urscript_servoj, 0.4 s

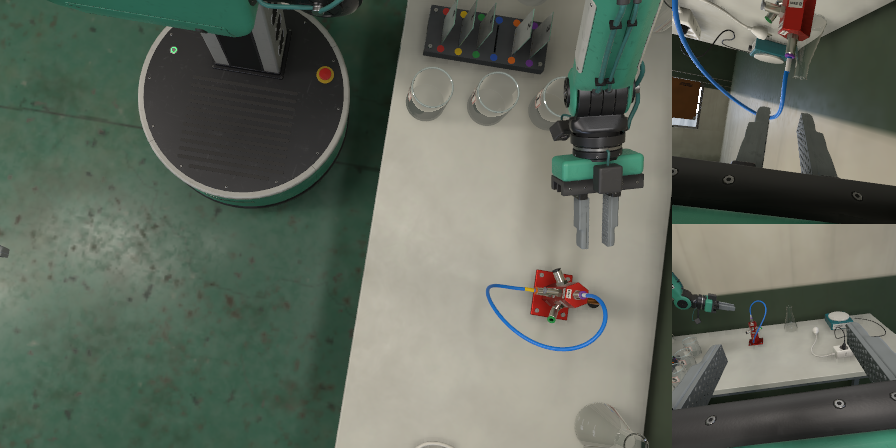R joints 59 29 -26 107 -73 61 -28, 565 -45 455, 8 99 -7, 99 -7 9, 110. L joints 1 140 -74 124 109 50 14, 351 684 228, 89 25 -39, -27 96 -1, 26. Torso joints 646. Camera 490 330 1169, -10 -1 -99, -17 99 0
servoj([1.0376, 0.4978, -0.4511, 1.8725, -1.2788, 1.0691, -0.4929]) # right
rq_move(0) # right
servoj([0.0150, 2.4498, -1.2910, 2.1692, 1.9065, 0.8759, 0.2427]) # left
rq_move(195) # left
set_torso([0.646])

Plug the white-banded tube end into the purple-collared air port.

servoj([1.0380, 0.4973, -0.4519, 1.8718, -1.2796, 1.0690, -0.4929]) # right
servoj([0.0414, 2.4937, -1.3369, 2.1941, 1.8579, 0.8876, 0.2794]) # left
